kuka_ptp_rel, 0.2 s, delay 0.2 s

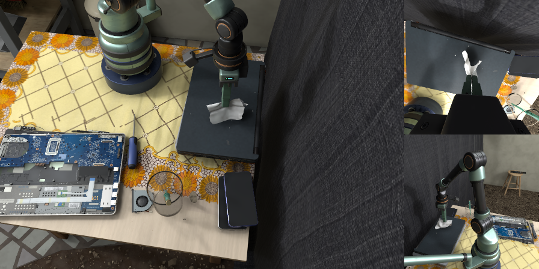R joints -16 9 125 47 -39, 323 92 124, -1 0 -100, 82 -57 -1, 2. Camera 721 -254 802, -44 30 -85, 59 81 -2

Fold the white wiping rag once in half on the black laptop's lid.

PTP_REL {A1 3.30, A2 0.70, A3 -2.80, A4 2.09, A5 1.22}
GRIP(0.0)
